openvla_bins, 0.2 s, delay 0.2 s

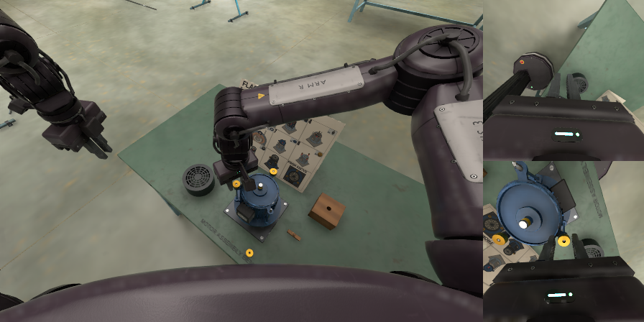R -15 69 583, 0 57 82, -89 37 -26, 33. L -359 -25 497, 0 56 83, 17 -81 56, 12. Base. Camera 1477, 0 -57 -82

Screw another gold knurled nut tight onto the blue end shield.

128 129 127 128 80 59 76 128 128 128 128 128 128 28 128 128 128
